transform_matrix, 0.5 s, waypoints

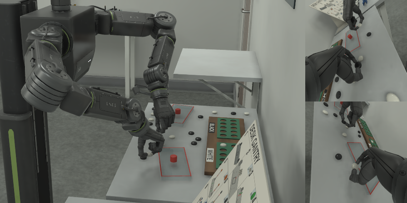R 385 -198 813, -1 0 -100, 69 72 0, 8, tips 14 24 90, 15 53 92, 5 36 55, -8 33 49, -17 33 44. L 391 -5 815, -1 1 -100, -46 89 1, 9, tips 14 -24 91, 15 -53 92, 5 -37 55, -8 -34 49, -18 -34 45. Base. Camera 588 -1481 1456, -14 93 -33, 99 16 1
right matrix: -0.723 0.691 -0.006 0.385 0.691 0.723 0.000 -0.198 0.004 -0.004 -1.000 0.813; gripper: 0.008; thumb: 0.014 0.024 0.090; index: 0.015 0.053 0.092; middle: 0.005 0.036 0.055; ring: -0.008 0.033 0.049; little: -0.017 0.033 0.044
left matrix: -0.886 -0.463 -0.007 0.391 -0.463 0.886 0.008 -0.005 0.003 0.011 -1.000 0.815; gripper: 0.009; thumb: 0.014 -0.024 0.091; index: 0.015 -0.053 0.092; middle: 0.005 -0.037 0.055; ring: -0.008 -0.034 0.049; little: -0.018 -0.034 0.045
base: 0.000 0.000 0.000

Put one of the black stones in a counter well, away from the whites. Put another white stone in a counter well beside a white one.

right matrix: -0.567 0.824 -0.003 0.496 0.824 0.567 0.004 -0.192 0.005 0.000 -1.000 0.832; gripper: 0.000; thumb: 0.015 0.029 0.088; index: 0.015 0.047 0.089; middle: 0.005 0.037 0.053; ring: -0.008 0.034 0.049; little: -0.018 0.035 0.043
left matrix: -0.686 -0.727 -0.006 0.516 -0.727 0.686 0.008 0.037 -0.002 0.009 -1.000 0.832; gripper: 0.000; thumb: 0.015 -0.027 0.089; index: 0.016 -0.049 0.090; middle: 0.005 -0.038 0.054; ring: -0.008 -0.035 0.049; little: -0.018 -0.035 0.044
